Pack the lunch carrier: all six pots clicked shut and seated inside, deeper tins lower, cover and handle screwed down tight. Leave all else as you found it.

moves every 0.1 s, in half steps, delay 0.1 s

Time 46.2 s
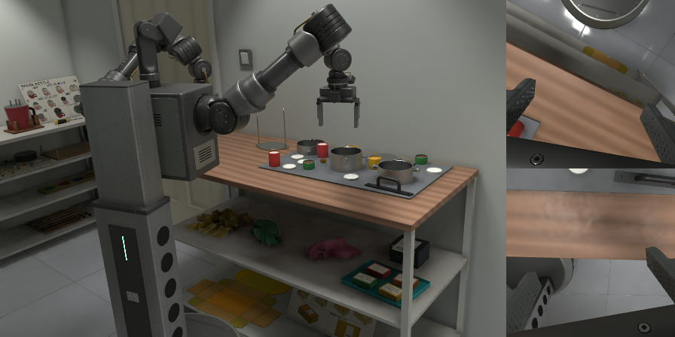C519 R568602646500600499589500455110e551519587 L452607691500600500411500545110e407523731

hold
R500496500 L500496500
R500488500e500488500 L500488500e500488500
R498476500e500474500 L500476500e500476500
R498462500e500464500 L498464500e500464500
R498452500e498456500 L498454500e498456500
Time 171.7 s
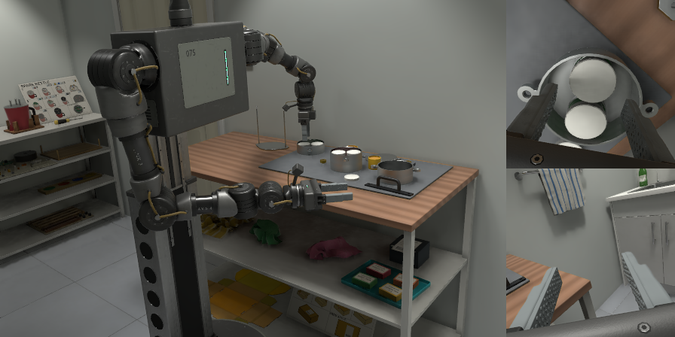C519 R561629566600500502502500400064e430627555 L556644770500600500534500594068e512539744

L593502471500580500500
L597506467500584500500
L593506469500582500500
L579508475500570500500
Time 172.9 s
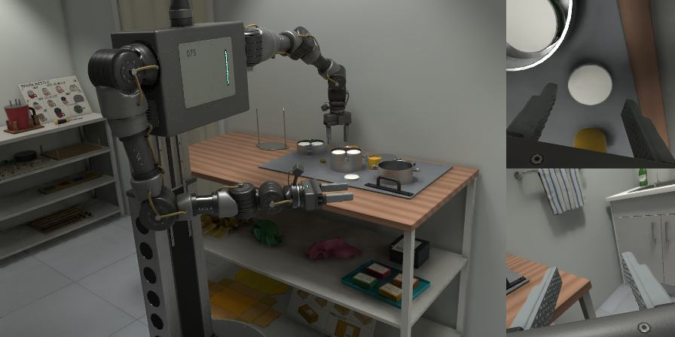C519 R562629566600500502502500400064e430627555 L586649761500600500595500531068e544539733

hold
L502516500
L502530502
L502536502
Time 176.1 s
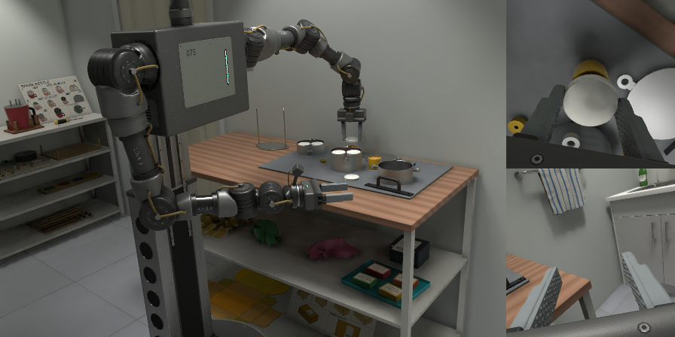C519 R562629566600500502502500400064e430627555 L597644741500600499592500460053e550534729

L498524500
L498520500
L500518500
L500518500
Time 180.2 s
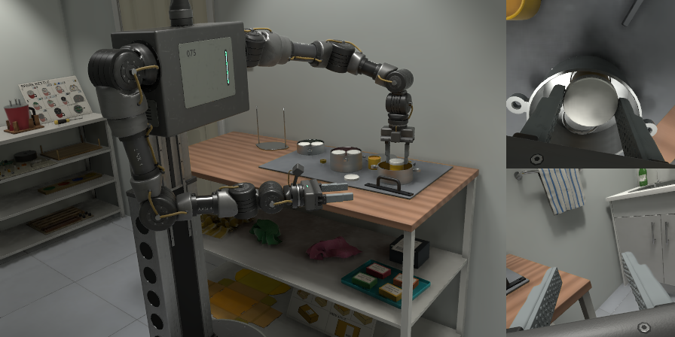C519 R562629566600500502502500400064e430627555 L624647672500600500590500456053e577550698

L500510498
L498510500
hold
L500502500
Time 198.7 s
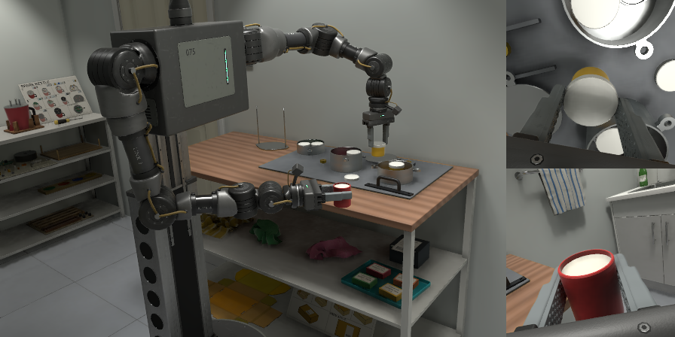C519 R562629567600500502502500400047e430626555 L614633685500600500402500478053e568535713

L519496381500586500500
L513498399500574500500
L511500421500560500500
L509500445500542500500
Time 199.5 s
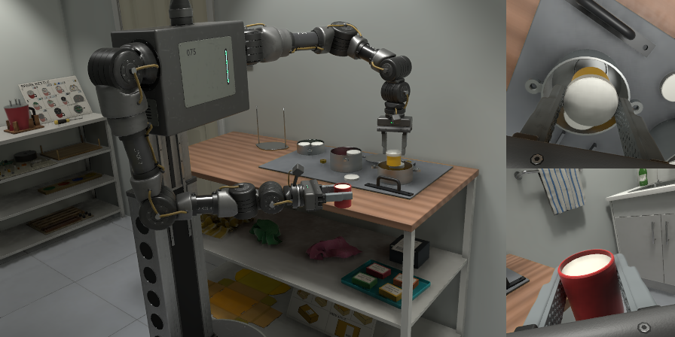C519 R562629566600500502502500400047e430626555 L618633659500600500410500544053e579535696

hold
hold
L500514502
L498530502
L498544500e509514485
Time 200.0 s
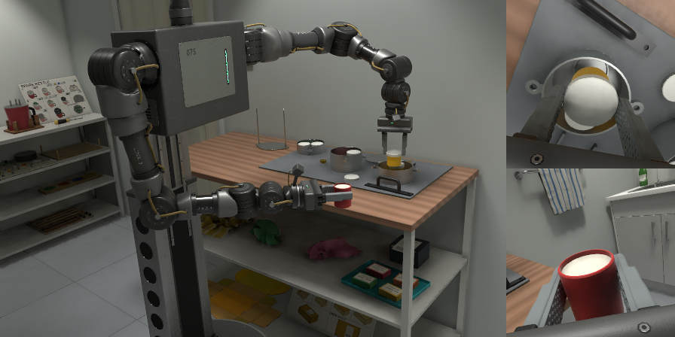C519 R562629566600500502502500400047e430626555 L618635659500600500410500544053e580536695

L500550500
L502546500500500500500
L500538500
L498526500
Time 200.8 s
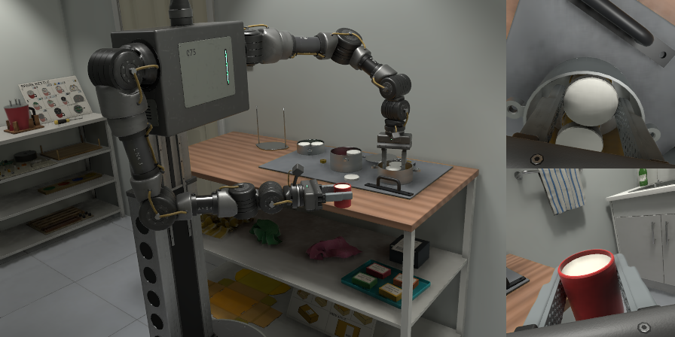C519 R562629566600500502502500400047e430627555 L618648659500600500410500544053e582541691

hold
hold
hold
L500502500500500502510
L500502500500500500508
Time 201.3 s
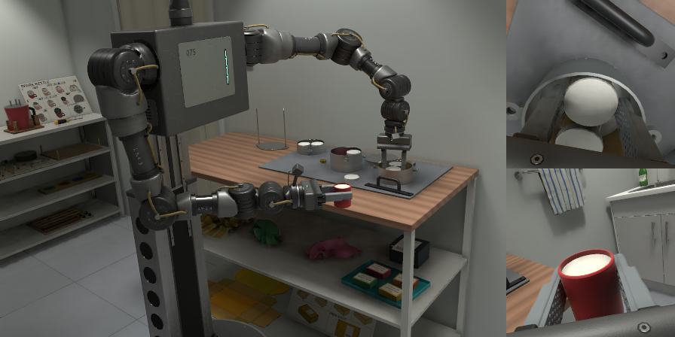C519 R562629566600500502502500400047e430627555 L618649659500600500410500544053e582541691

L500502500500500500500
hold
L500492500
L498478500
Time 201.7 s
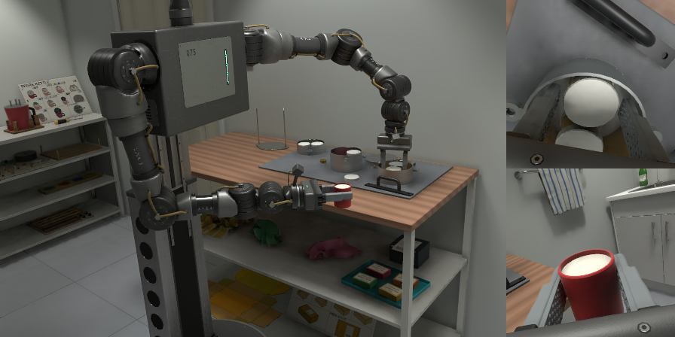C519 R562629566600500502502500400047e430627555 L618649659499600500410499544061e582541691

L498466500
L496460502
L483466506500498500507
L464478515500496500500
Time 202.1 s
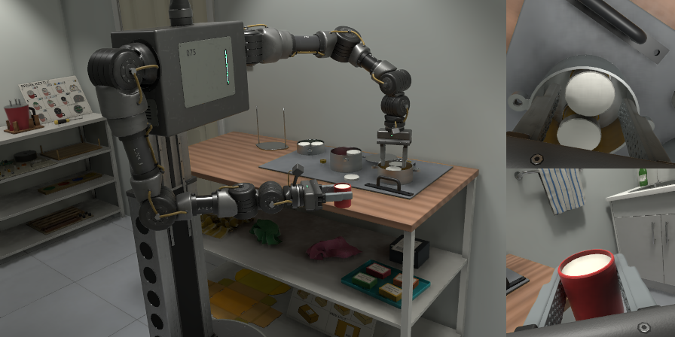C519 R562629566600500502502500400047e430627555 L618642659500600500410500543061e580538694

L439492526500494500500
L414502538500494500500
L399508545500492500500
L399512545500492500500
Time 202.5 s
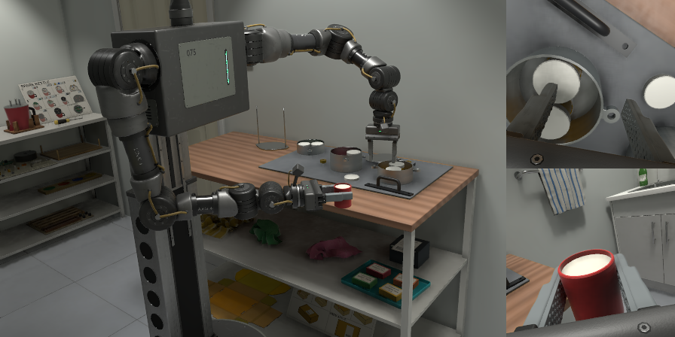C519 R562629566600500502502500400047e430627555 L604641665500600500408500540068e572537708

L412520538500492500500
L431530530500494500500
L452532522500496500500
L469528513500496502500
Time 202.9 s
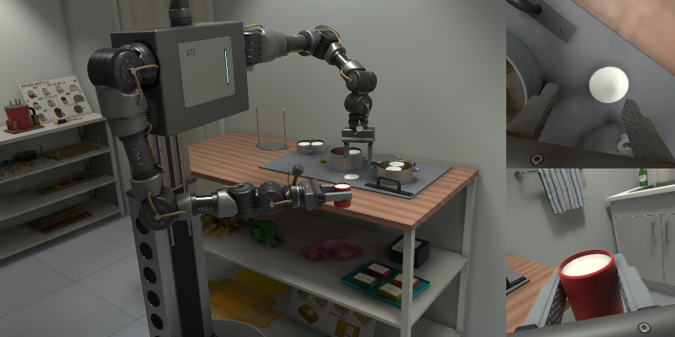C519 R562629566600500502502500400047e430627555 L587646673501600500406501535068e565539716

L483516506
hold
L498500502
L498500500
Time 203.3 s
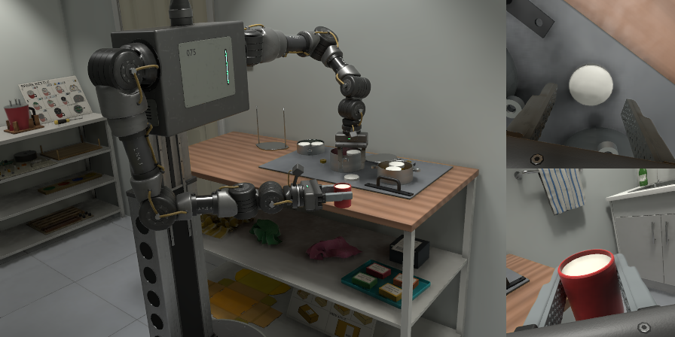C519 R562629566600500502502500400047e430627555 L584649674500600500406500534068e564539717

hold
L500502500
L500516500
L500530500
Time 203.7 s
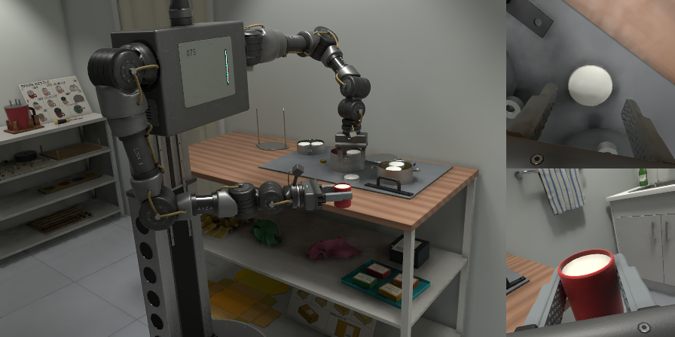C519 R562629566600500502502500400047e430627555 L584650674500600500406500534068e565540716

L500536500
L500536500
L500530500
L498522500
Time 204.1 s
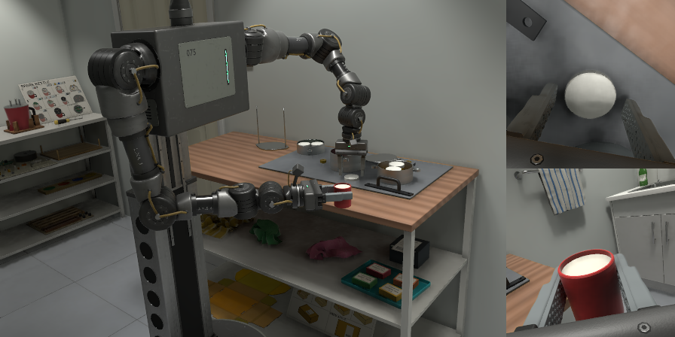C519 R562629566600500502502500400047e430627555 L584657674500600500406500534068e567542713

L498512500
L500504500500500498473
hold
hold
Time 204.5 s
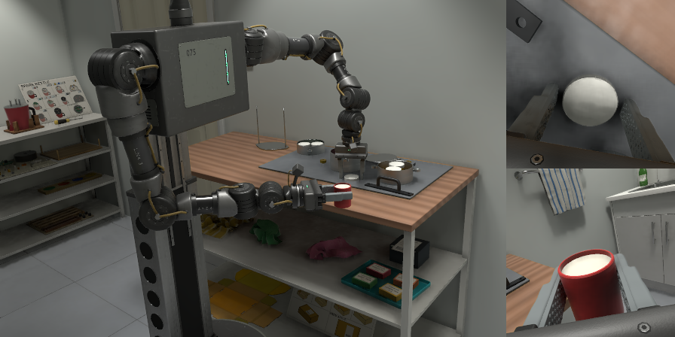C519 R562629566600500502502500400047e430627555 L584659674500600500406500534053e568543712

hold
L500496498
L500480498
L498464496
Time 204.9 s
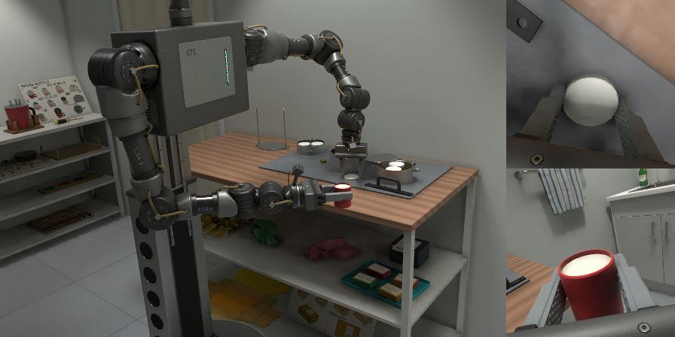C519 R562629566600500502502500400047e430627555 L584657674500600500406500534053e567542713

L495452486500498500500
L489448465500496500500
L482452434500494502500
L477458405500492502500
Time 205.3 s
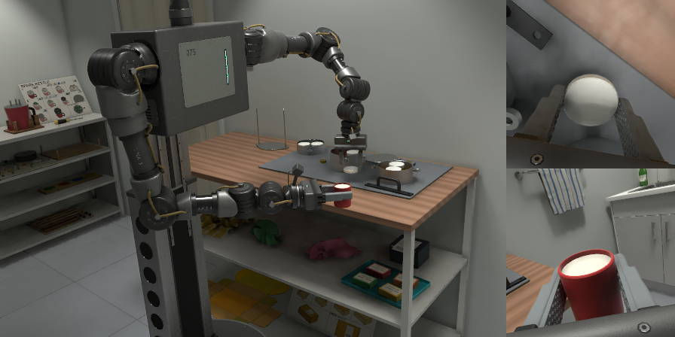C519 R561629567600500502502500400047e430627555 L582647667500600499405501531053e567540713

L474460389502490500500
L471458385502490500500e563494409
L471458385500488500500
L471456385500488500500
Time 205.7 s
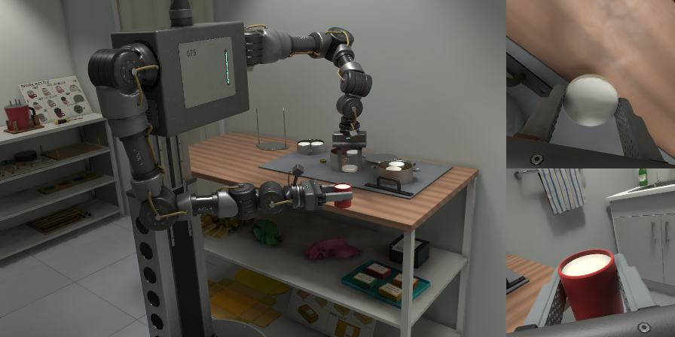C519 R562629566600500502502500400047e430627555 L576639643501600500403501524053e579539696

L469458383500488502500
L469456381500488502500
L469458381500488500500e538476371
L469458383500490500500e529466366
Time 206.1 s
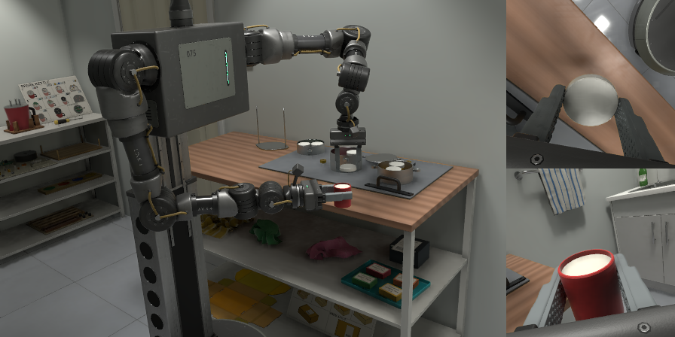C519 R562629566600500502502500400047e430627555 L570630619500600500401500516053e589536671

L469456383500490500500e517450363
L469456383500488500500e505450364
L471456385500488500500e494458373
L470458387500488500500e488466388
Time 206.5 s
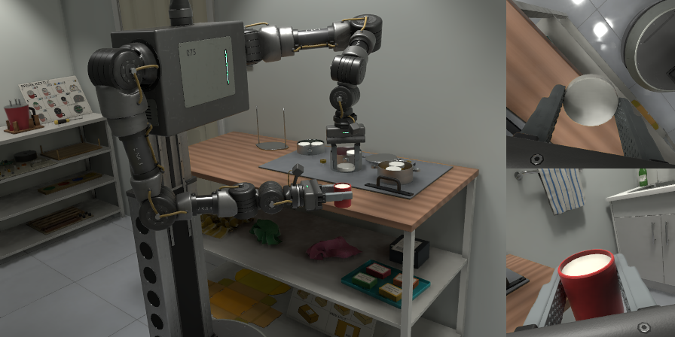C519 R562629566600500502502500400047e430627555 L564621595500600501400500508053e590527643

L472458391498490500500e476452389
L473464397498490500500e471452399
L478468412500492500500
L482474432500494500500
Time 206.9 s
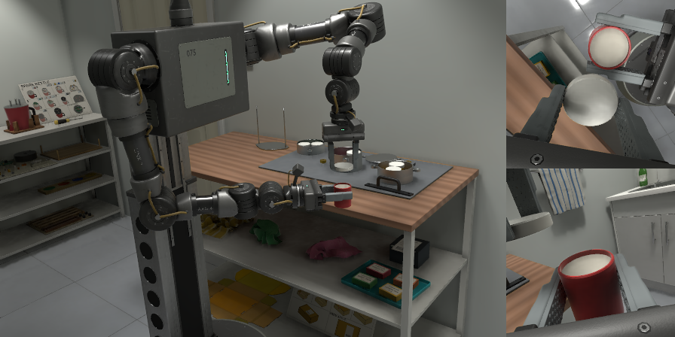C519 R562629566600500502502500400047e430627555 L558613574500600500400500501053e585518622

L488480453498496500500
L493488469498496500500
L495494486
hold
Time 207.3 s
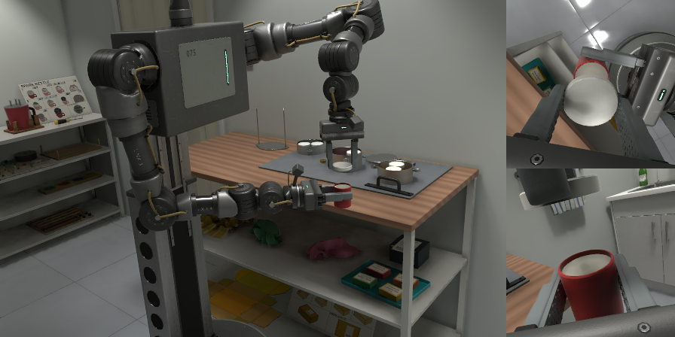C519 R562629566600500502502500400047e430627555 L557610566500600500400500498053e582517615

hold
L500500500
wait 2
L500518500
L500536500502500500500
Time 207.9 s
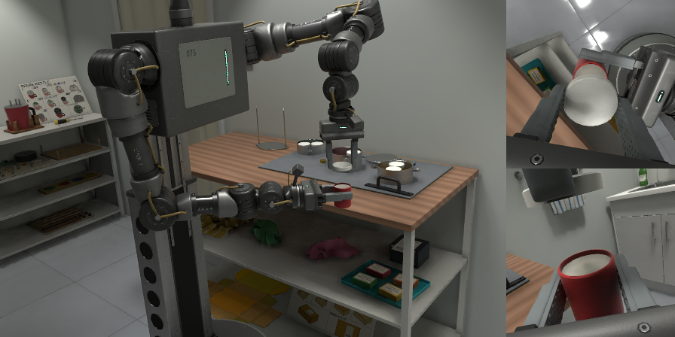C519 R562629566600500502502500400047e430627555 L557611566500600500400500498053e582518615

L500546500
L502544498
L500538500
L500526500
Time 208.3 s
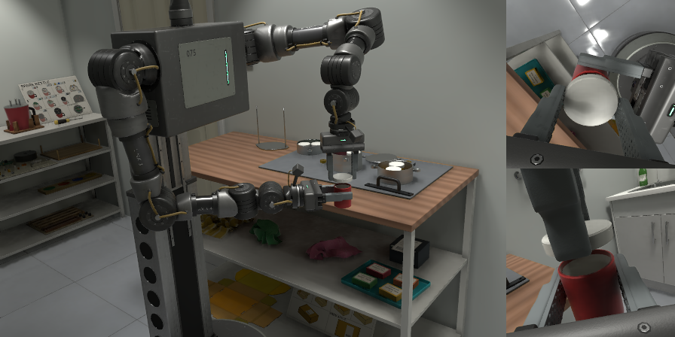C519 R562629566600500502502500400047e430627555 L557621566500600501400500498053e582524613

L498522502
L500520500
L500520500
L500518500
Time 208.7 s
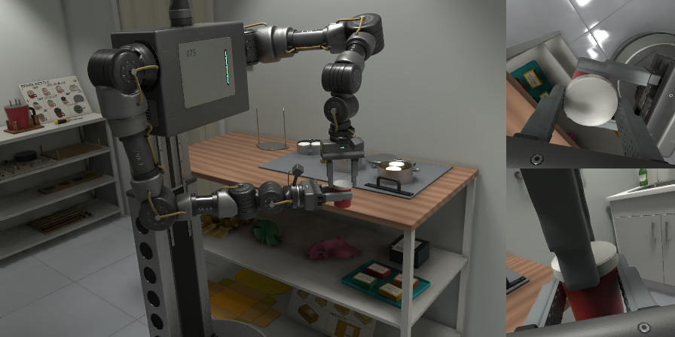C519 R562629566600501502502500400047e430627555 L557625566500600501400500498053e582528613

L500518502
L500520502
L500524502
L500526502
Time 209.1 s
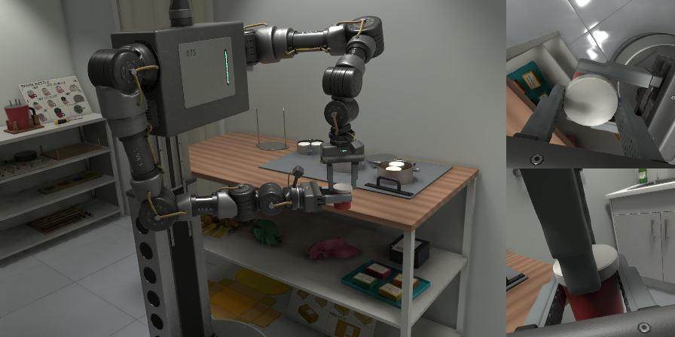C519 R561631566600501502502500400047e430627555 L557627566500600500400500498053e582529613

L500524502
hold
hold
L500508504
L502500504
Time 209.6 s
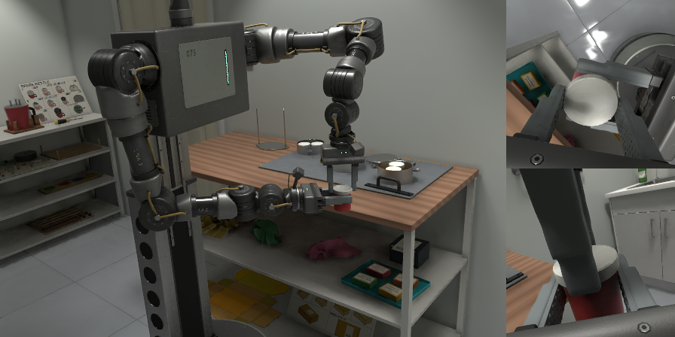C519 R561631566600502502502500400047e430627555 L557627566499600500400499498053e582529613

L500496502
R500488502500500498517 L500498502
L500500502
hold
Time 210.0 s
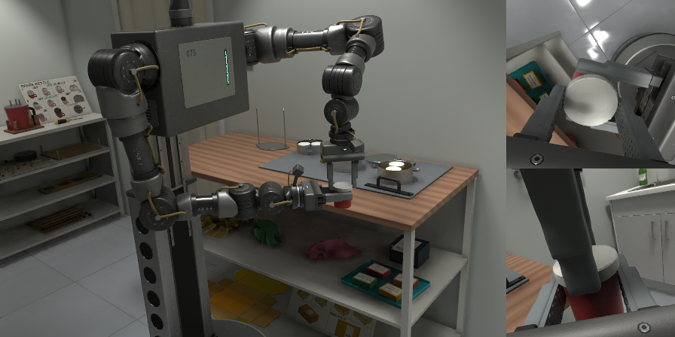C519 R562629566600500502502500400055e430627555 L557625566500600501400500498053e582528613

L500502500
L500496500
L498480500
L498458500e498462502
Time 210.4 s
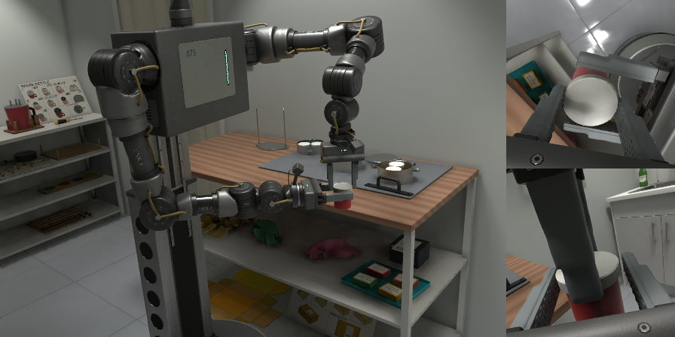C519 R562628566600500502502500400064e430627555 L557625566500600501400500498053e583528613

L500430500
L500412504
L506408525500494500500e499420536
L513420553500484500500e503418558
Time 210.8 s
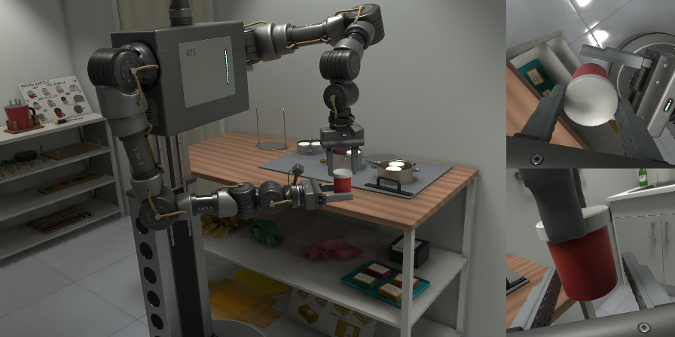C519 R562629566600500502502500400064e430627555 L557611567500600500400500498053e582514617

L520454588500474500500e516448588
L525490615500468500500e526488609
L530512627502466502500e527512621
L531516625500466502500e520518628
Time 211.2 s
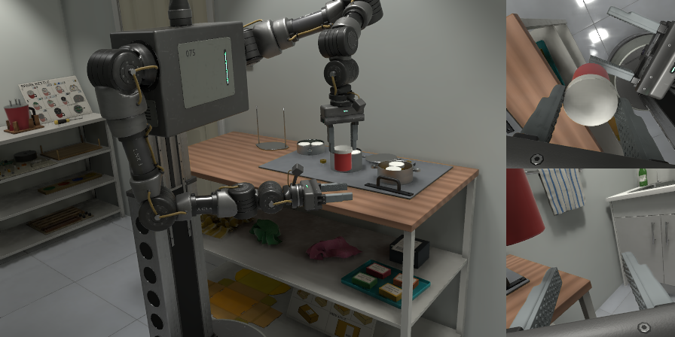C519 R561629566600500502502500400064e430627555 L560603583501600500402501482053e585508632

L529520625500464500500e512522632
L527524623502464500500e504526633
L527526623502466500500e492530632
L529526623500466500500
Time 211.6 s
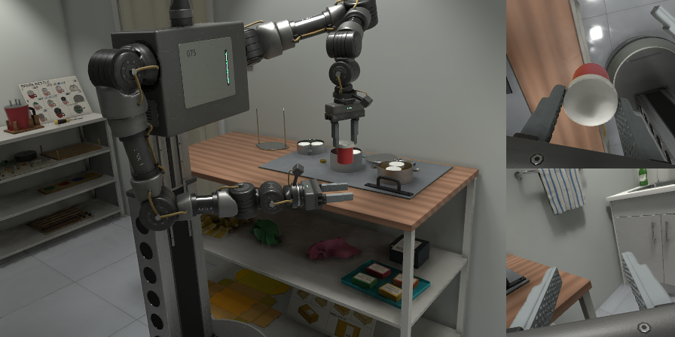C519 R562629566600500502502500400064e430627555 L567608612500600500411500455053e587514667

L529526625500466500500
R500500500 L527526625502466500500
L521526624502466498500
L514526626500464498500
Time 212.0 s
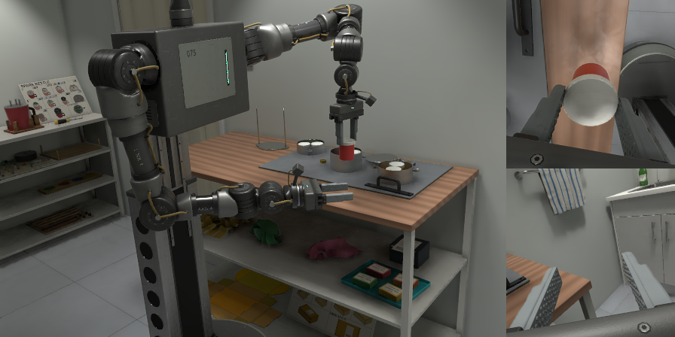C519 R562629567600500502502500400064e430627555 L573613635499600500423499437053e582521690

L510526626500466498500
L506524625500466500500
L505514615502468500500
L506504605502470500500
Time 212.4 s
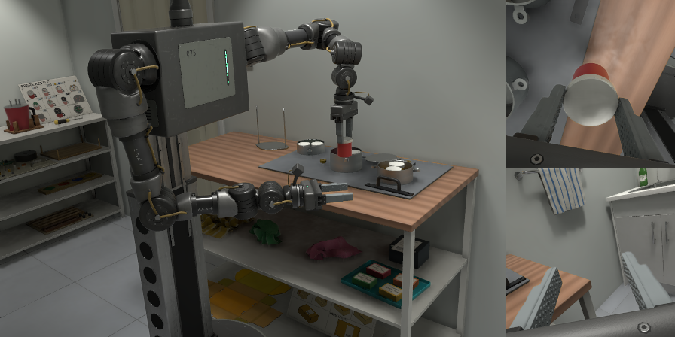C519 R562629566600500502502500400064e430627555 L575619664500600499443499418053e559535722

Re500500498 L506496603502472500500e413520566
L507494615500468500500e408500564
L506492625502466498500e410478556
Re500500500 L507492623500466498500e420468543
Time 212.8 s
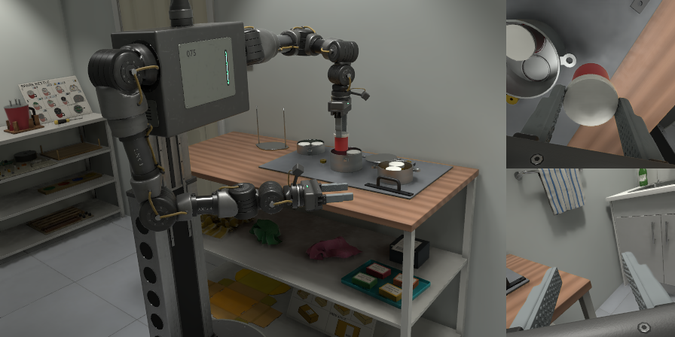C519 R562629566600500502502500400064e430627555 L576618687499600499463499407053e540536735

L506502603500472498500e441462525
Re500500502 L507522575502480500500e471466511
L506536543502488500500e496474502
L502538516e506488497
